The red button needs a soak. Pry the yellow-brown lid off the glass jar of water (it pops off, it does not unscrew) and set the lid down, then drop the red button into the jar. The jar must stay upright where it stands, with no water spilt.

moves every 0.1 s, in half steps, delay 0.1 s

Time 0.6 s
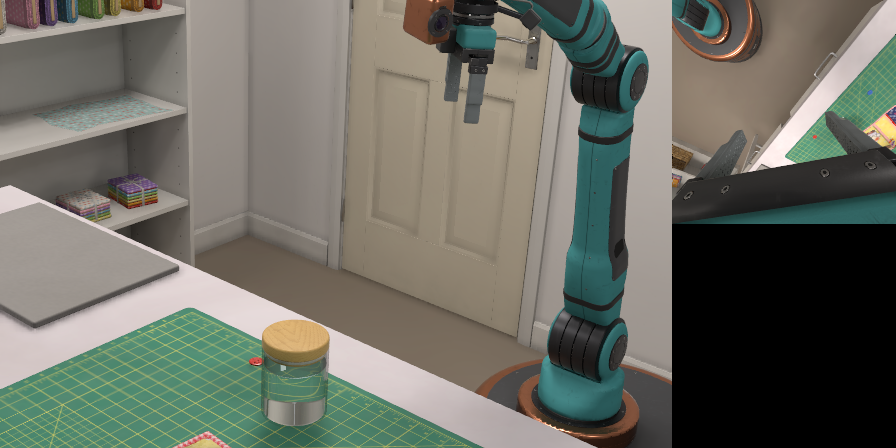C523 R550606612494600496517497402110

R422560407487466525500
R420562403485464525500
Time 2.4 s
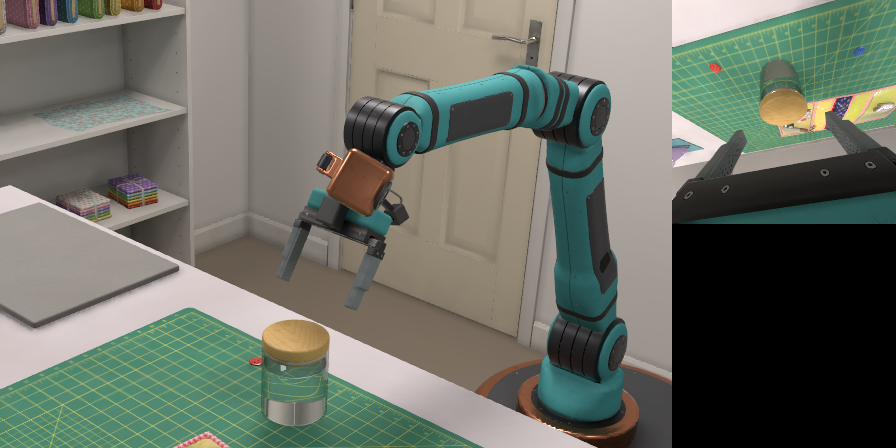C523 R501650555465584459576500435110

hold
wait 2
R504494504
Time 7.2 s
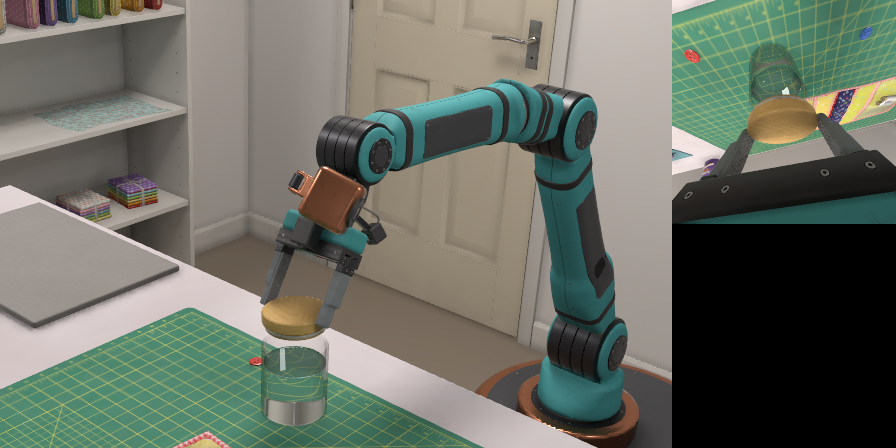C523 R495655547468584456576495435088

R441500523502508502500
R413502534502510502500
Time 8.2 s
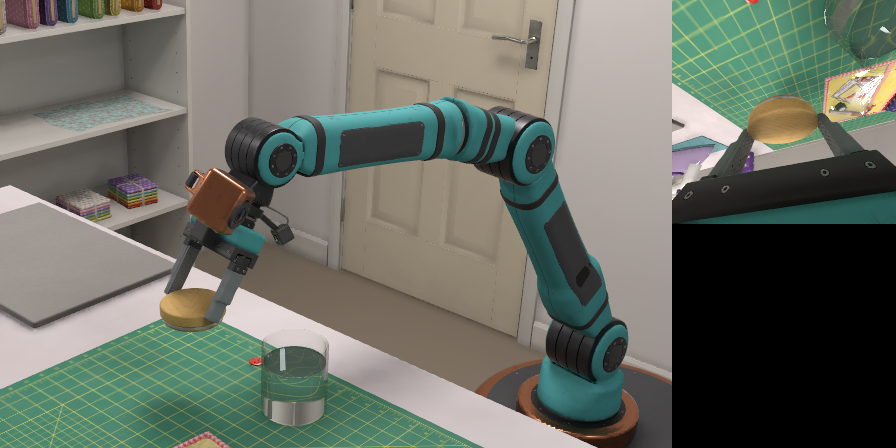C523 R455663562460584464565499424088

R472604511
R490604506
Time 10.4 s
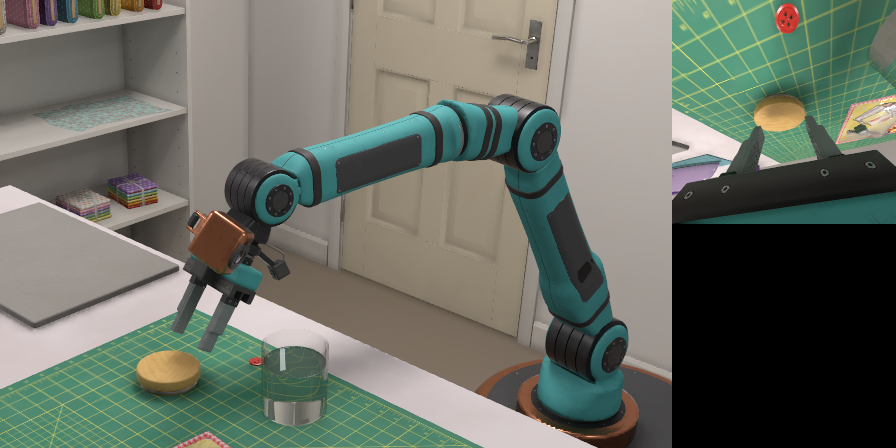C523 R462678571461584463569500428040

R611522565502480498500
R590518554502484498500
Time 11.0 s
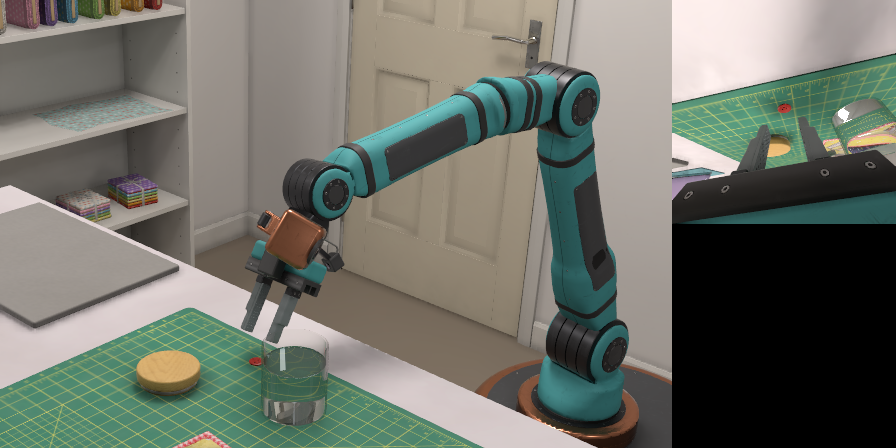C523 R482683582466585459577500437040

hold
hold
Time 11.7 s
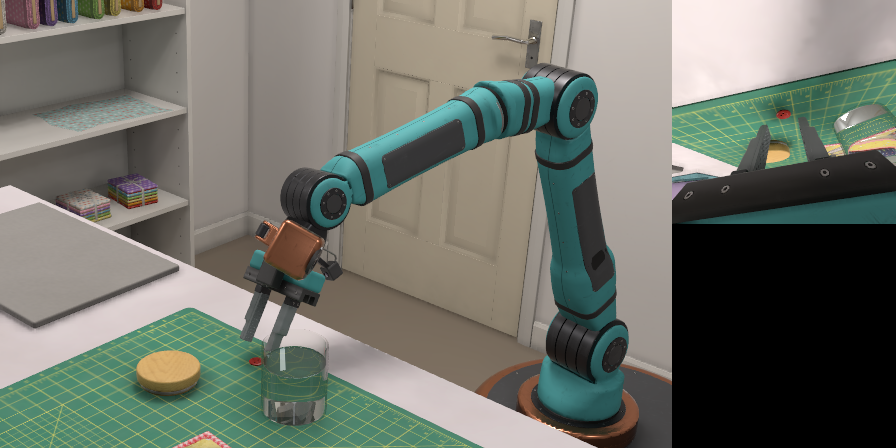C523 R480688580467585459578500437040

R494524492
hold
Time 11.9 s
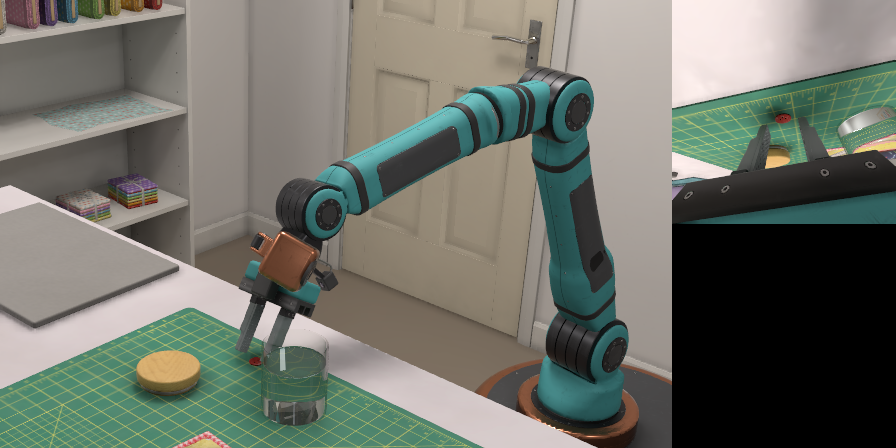C523 R479690578467585459578500437040

R502504502
hold
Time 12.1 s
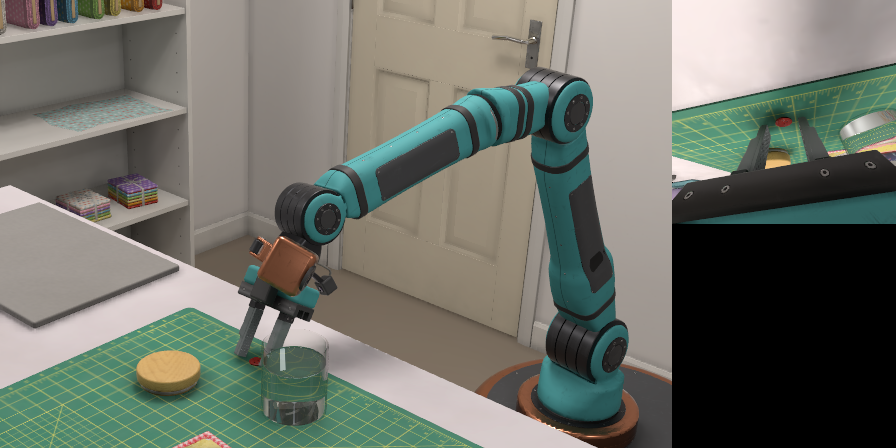C523 R479691578467585459578500437040

hold
R502500502500500500477
hold
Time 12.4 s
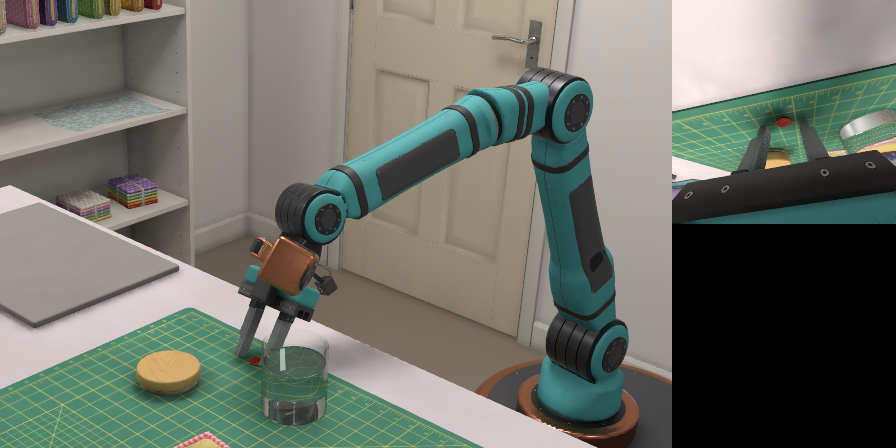C523 R479691578466585459577500437040

hold
hold
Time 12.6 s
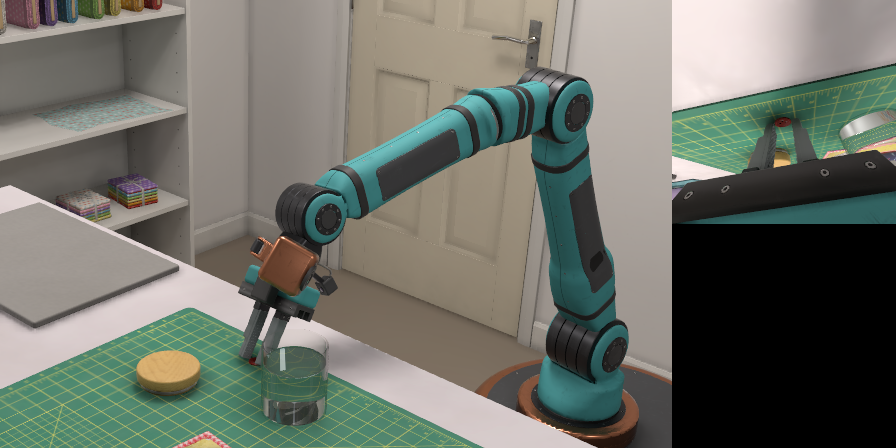C523 R479691578466585459577500437020

R502494500
R502486500500498500495
R502470502
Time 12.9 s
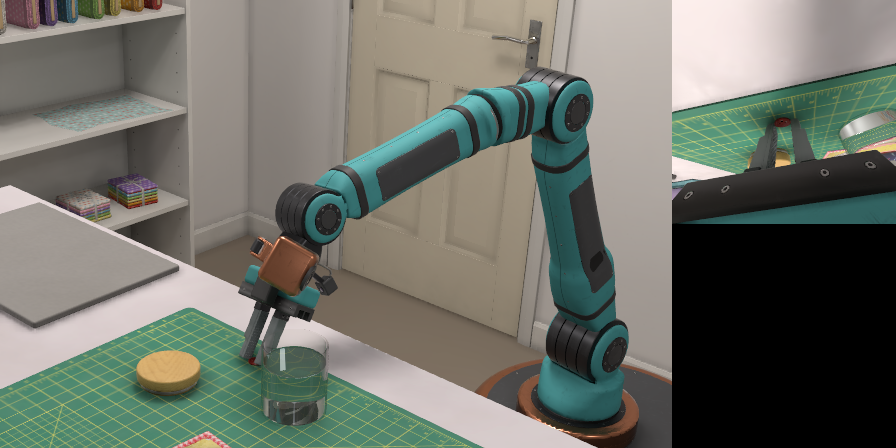C523 R479691578467585459578500437020

R502452502
R502444504
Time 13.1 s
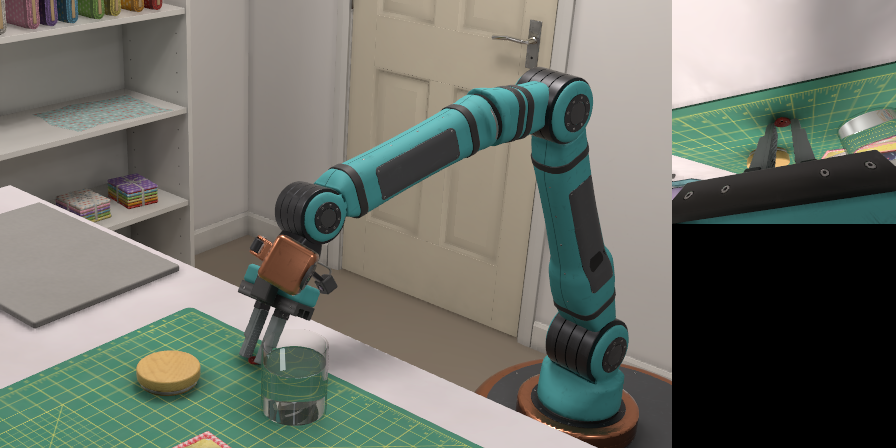C523 R479689578467585459578500437020

R502452502
R500466502
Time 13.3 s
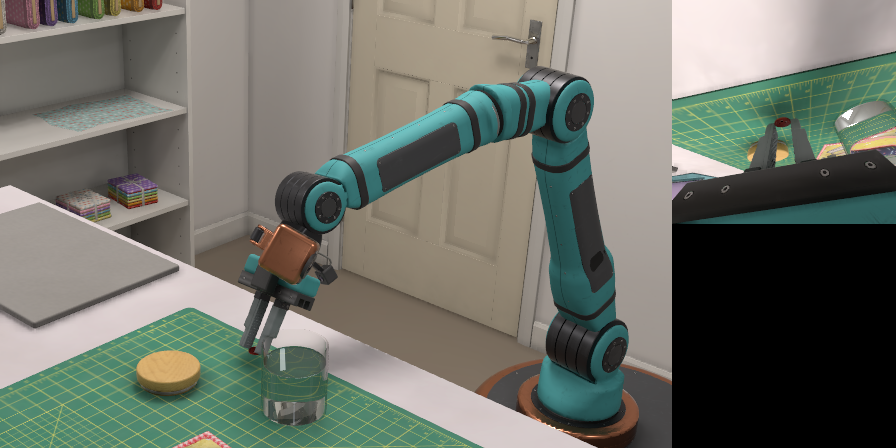C523 R479684578467585459578500437020

R500480502
hold
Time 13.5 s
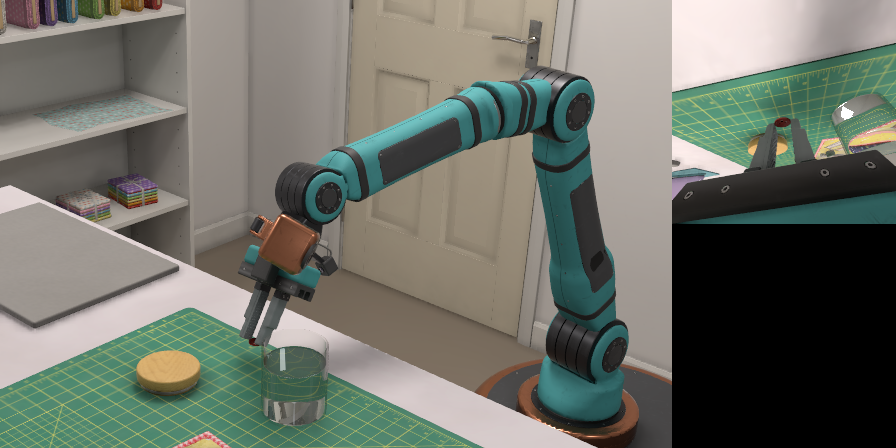C523 R479682578467585459578500437020

hold
hold
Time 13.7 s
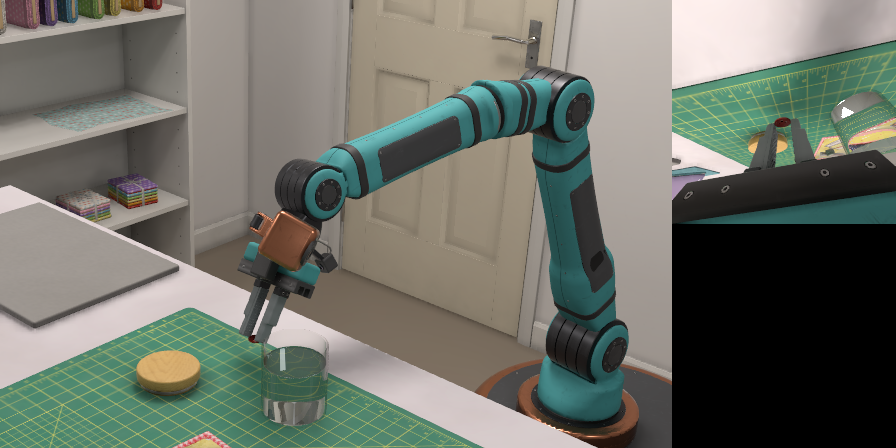C523 R479681578467585459578500437020

R506482496
R509464488
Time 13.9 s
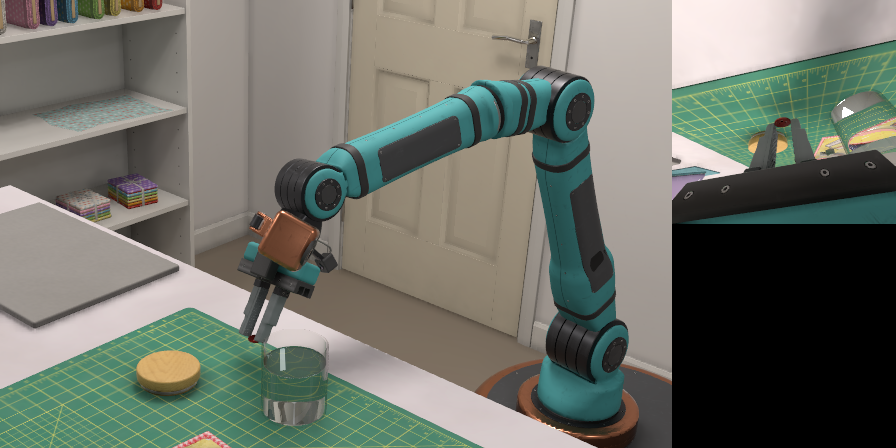C523 R479681578467585459578500437020

R517434473
R522410461
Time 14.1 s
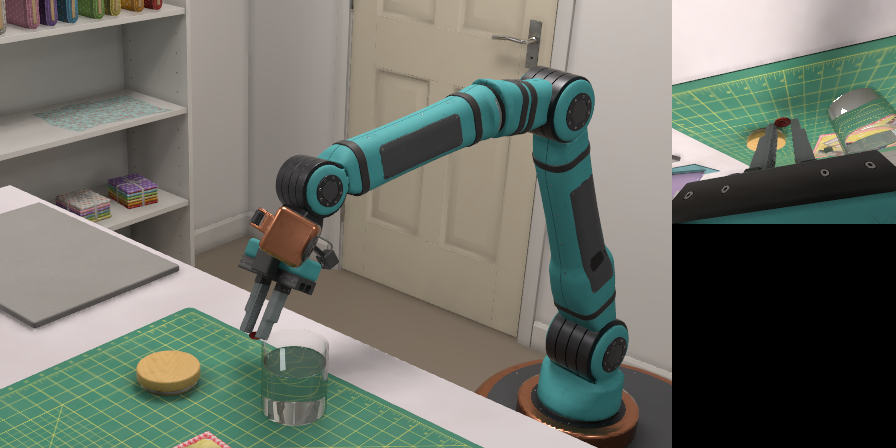C523 R480677576467585459578500437020

R532398443498502500500
R539400426
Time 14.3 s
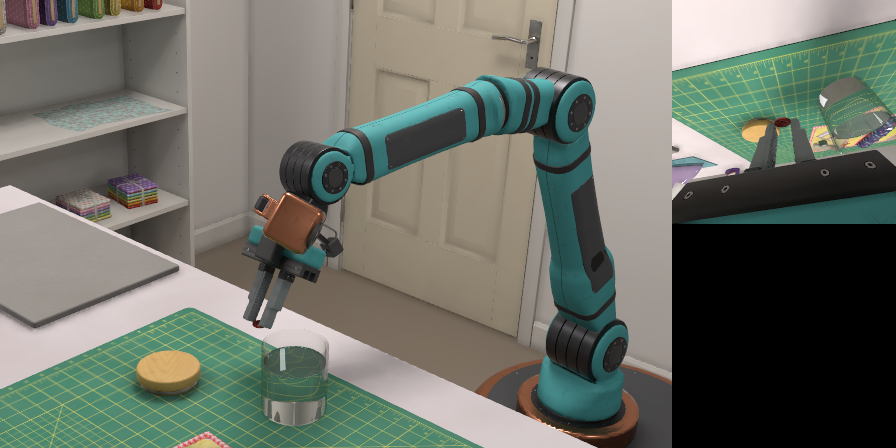C523 R482669572467585459578500437020

R548422408498504502500
R554448396
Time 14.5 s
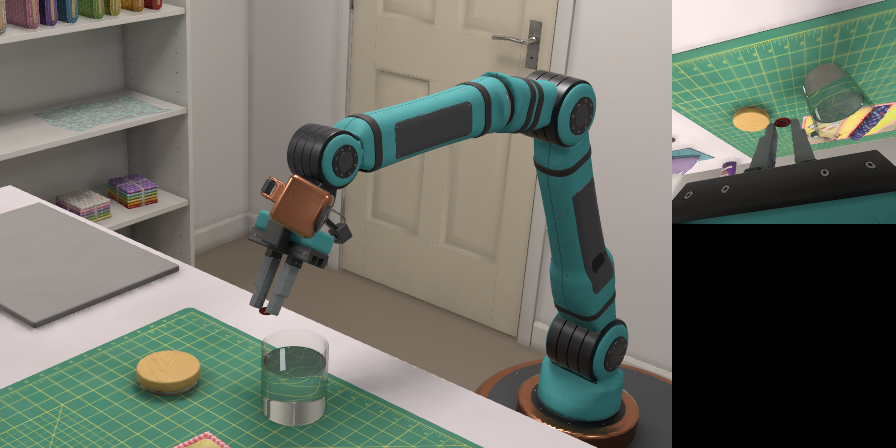C523 R485661565466585459577500436020

R556478396498504502500
R550500404496502502500
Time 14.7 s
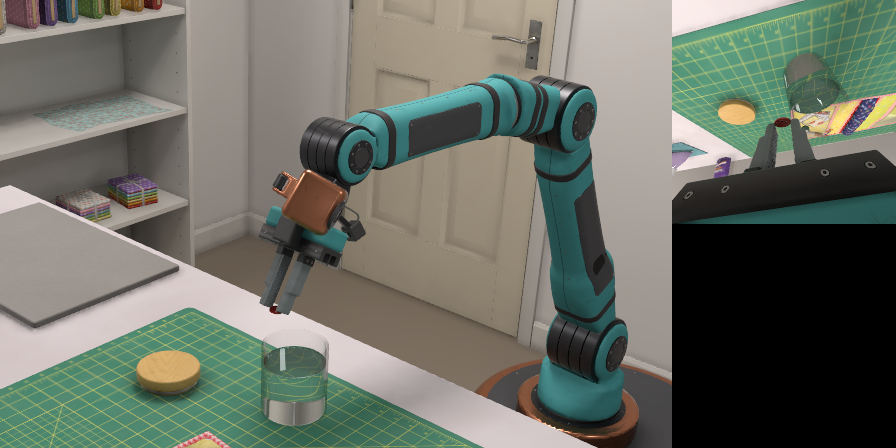C523 R490659556465585459576500436020

R535516432
R522524461
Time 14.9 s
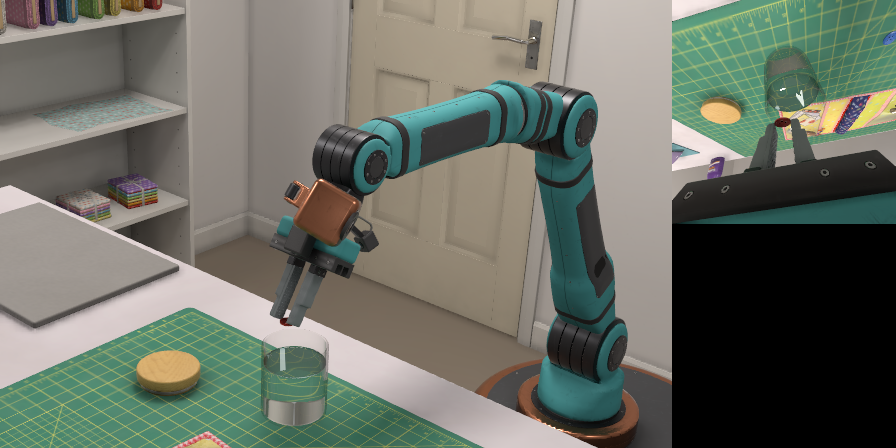C523 R493660548465584459576500435020

R509520486
hold
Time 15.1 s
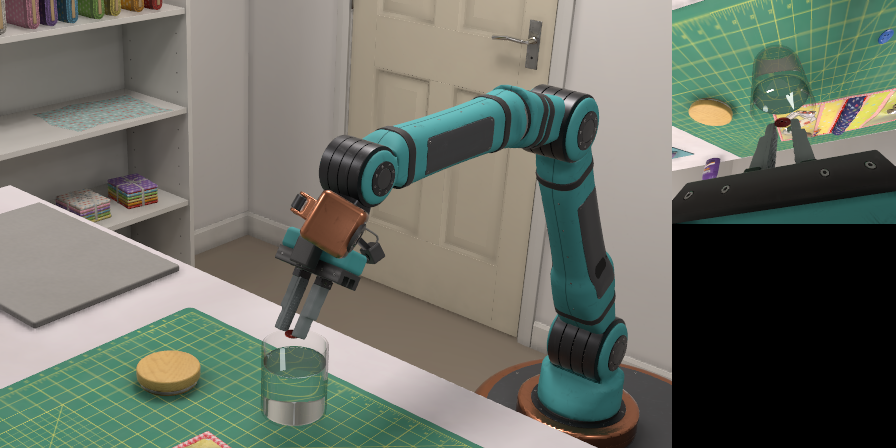C523 R494663547465584458576500435020

hold
hold
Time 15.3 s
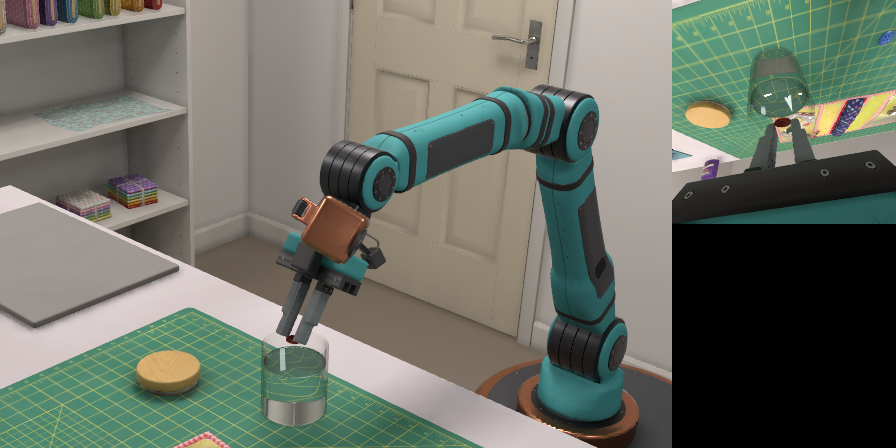C523 R494663546465584458576500435020

hold
R502496502500502500540
R502496502500502500540
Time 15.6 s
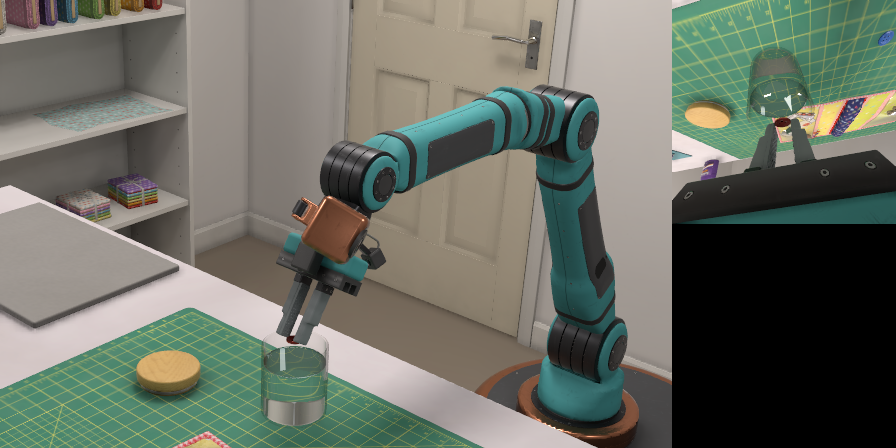C523 R494663546465584458576500435027

R502496502500500500539
hold
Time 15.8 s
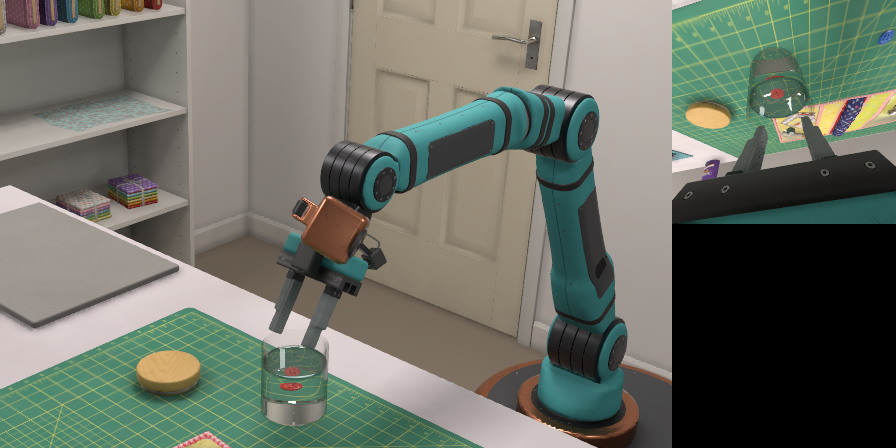C523 R494663546464584458576500435066

hold
hold
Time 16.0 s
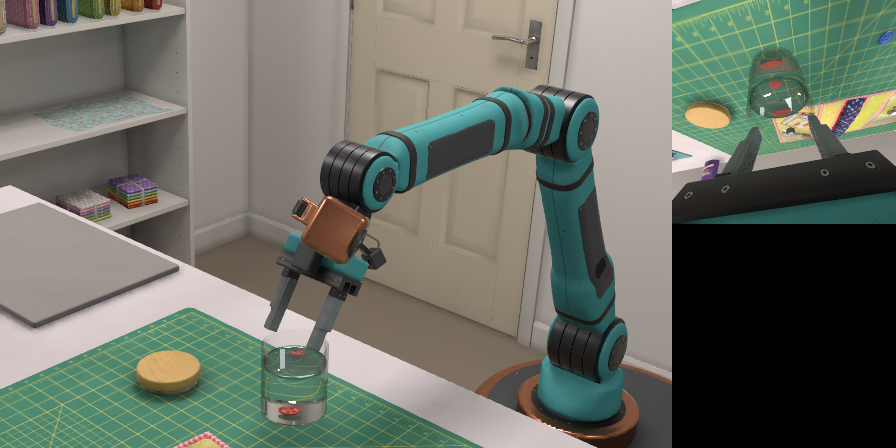C523 R494663546465584458576500435066

R502490504
R504478504
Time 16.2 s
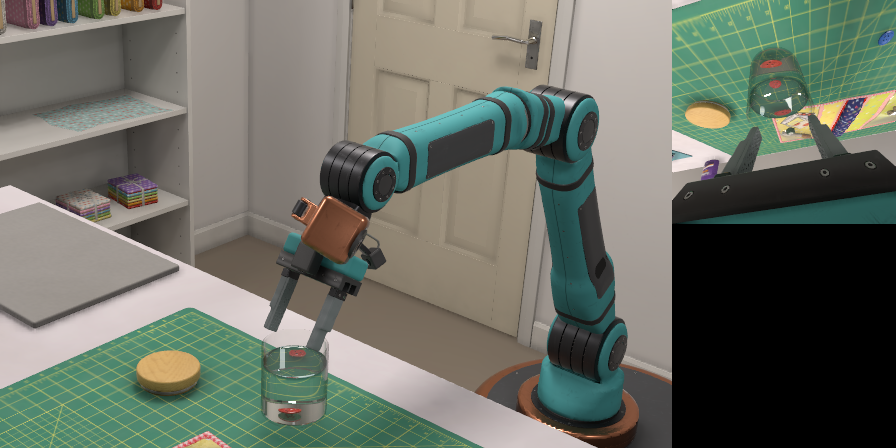C523 R494663546465584458576500435066

R508456510
R515430515
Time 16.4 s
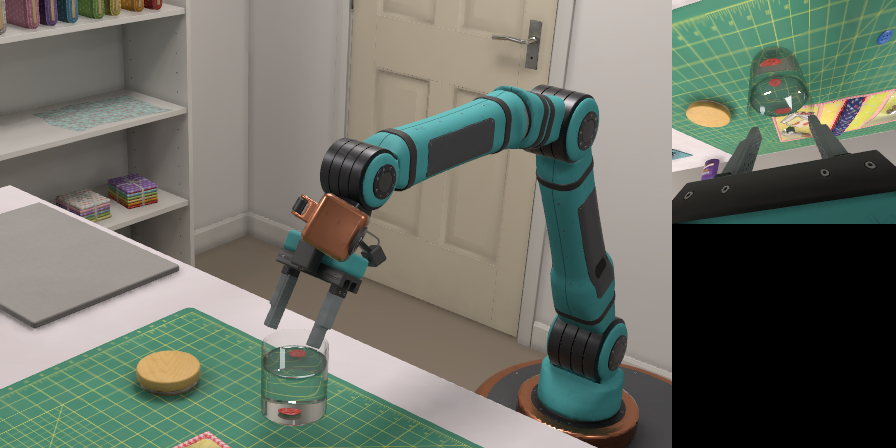C523 R494661547465584458576500435066

R521410527
R530400535
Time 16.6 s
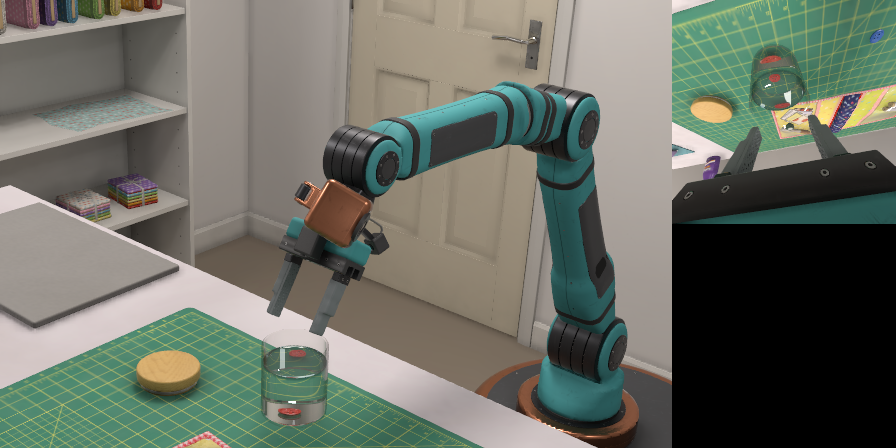C523 R496654548465584458576500435066

R530412537
R527430531
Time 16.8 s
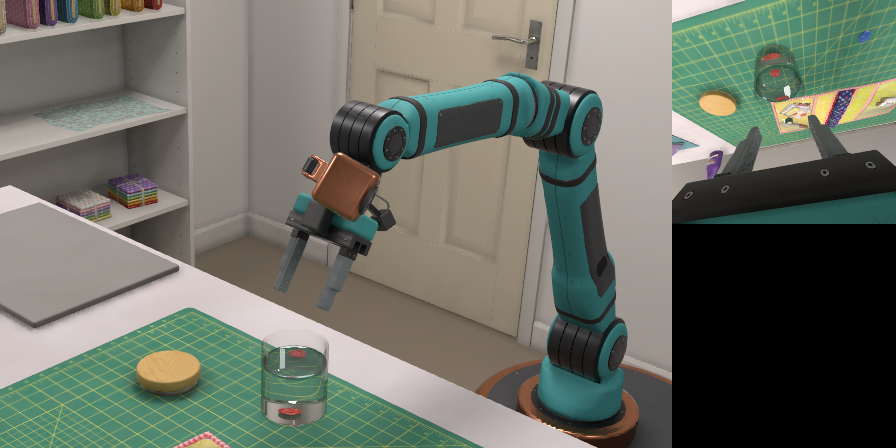C523 R498646551465584458576500435066

R517456521
R509478512
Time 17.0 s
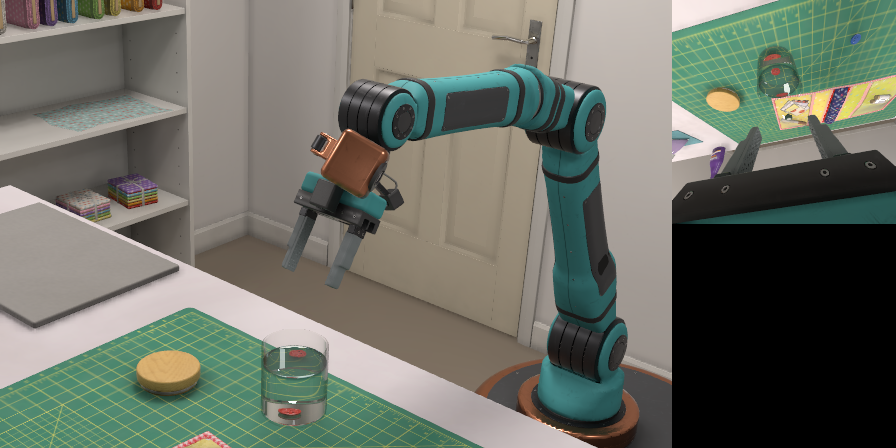C523 R500642553465584458576500435066

R504490506
hold
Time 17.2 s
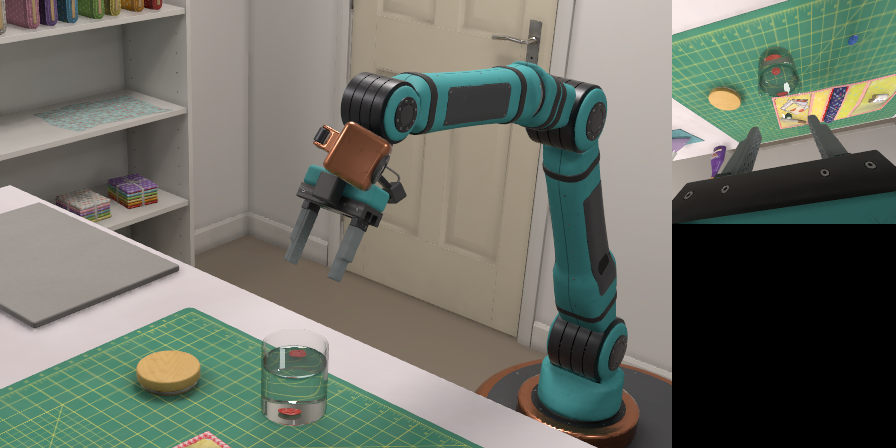C523 R500641553465584458576500435066

hold
hold
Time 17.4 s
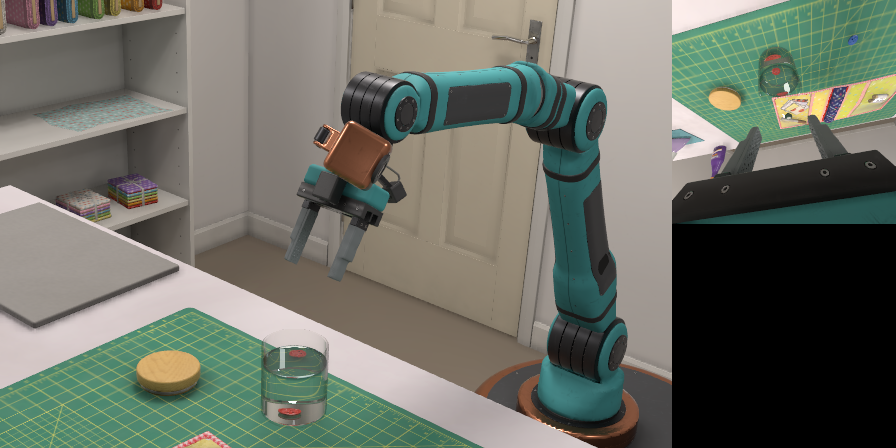C523 R500641553465584458576500435066

hold
hold
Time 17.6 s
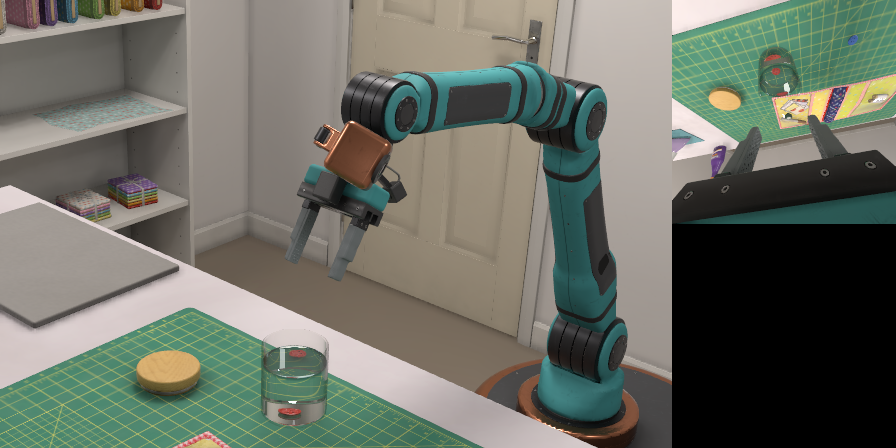C523 R500641553465584458576500435066

hold
hold
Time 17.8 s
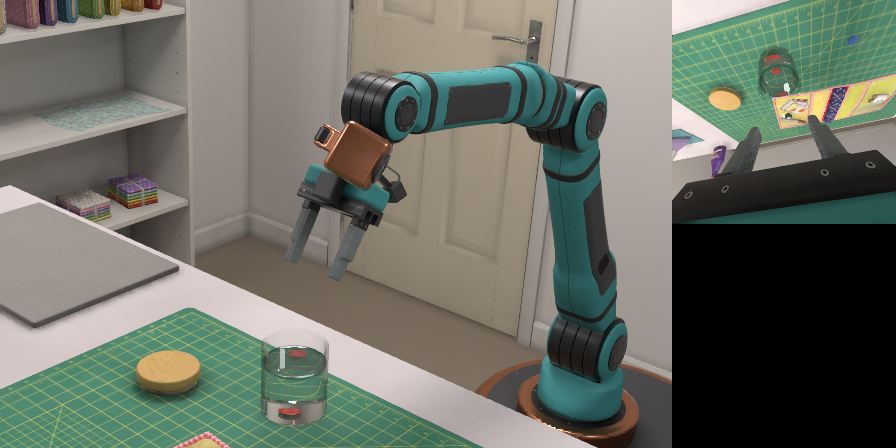C523 R500641553465584458576500435066

hold
hold
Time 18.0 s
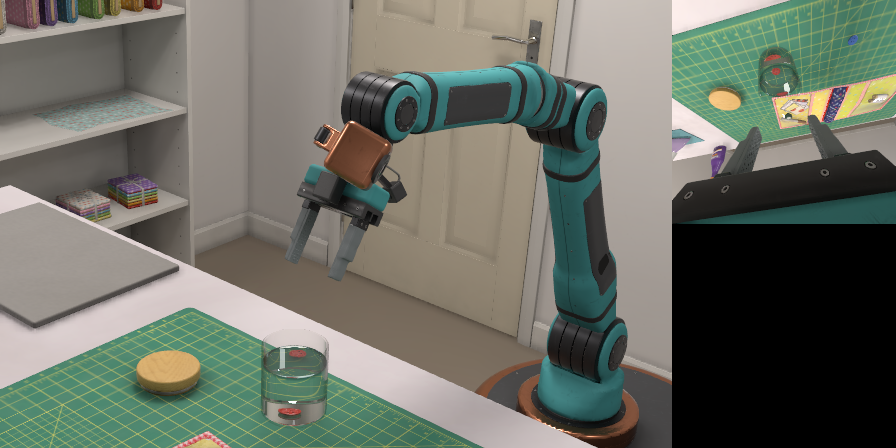C523 R500641553465584458576500435066

hold
hold
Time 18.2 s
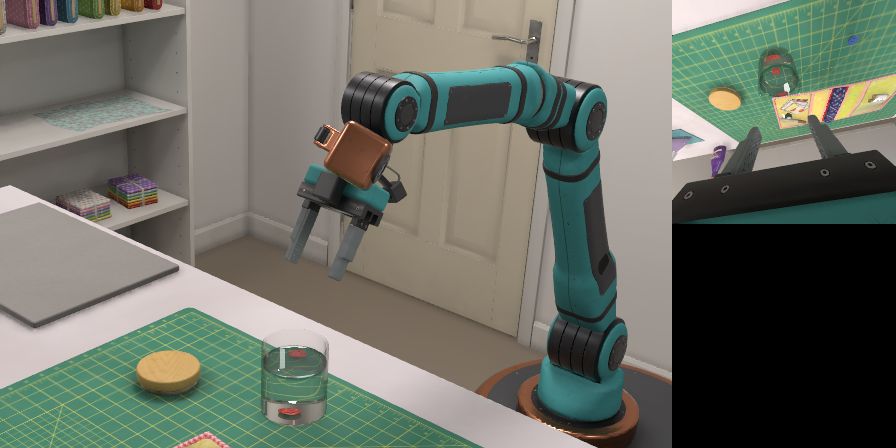C523 R500641553465584458576500435066

hold
hold
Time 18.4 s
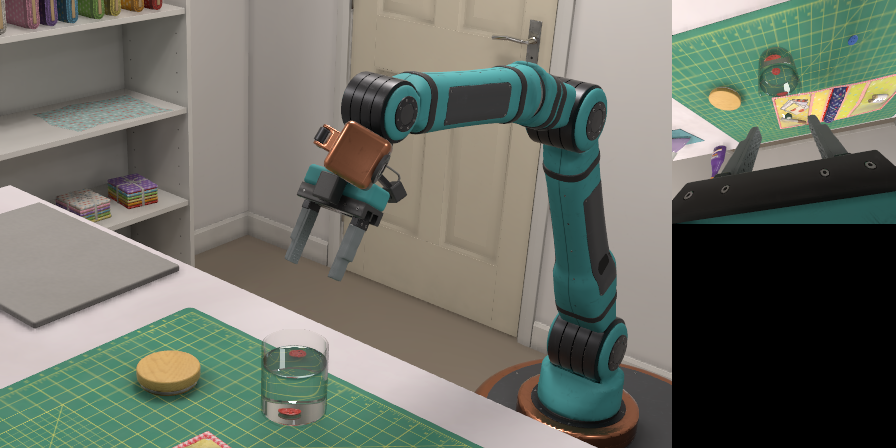C523 R500641553465584458576500435066

hold
hold
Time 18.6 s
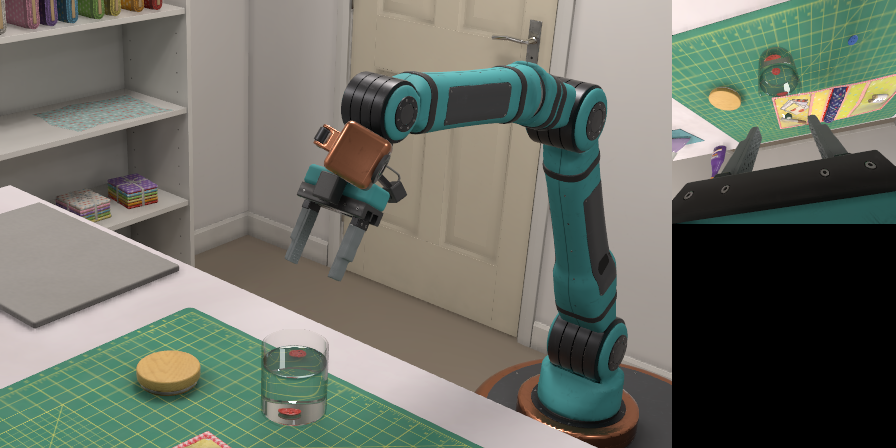C523 R500641553465584458576500435066

done
